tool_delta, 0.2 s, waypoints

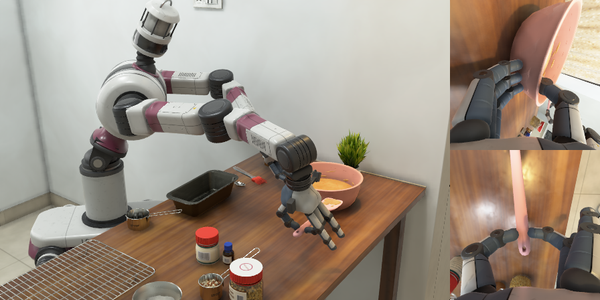R 181 649 1118, 12 98 18, 84 0 -55, 13, tips 0 -19 129, 23 90 139, 0 11 131, -23 87 141. L 215 671 1516, 59 58 -56, 43 -81 -39, 15, tips 0 20 144, 23 -13 146, 0 -13 145, -23 -8 146. Camera 730, -1 36 93, 100 3 0

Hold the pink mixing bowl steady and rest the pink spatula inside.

R514494465500500500488t500519487i500497502m500472477r500502499 L500499500499500500486t500492498i500504499m500503499r500504499
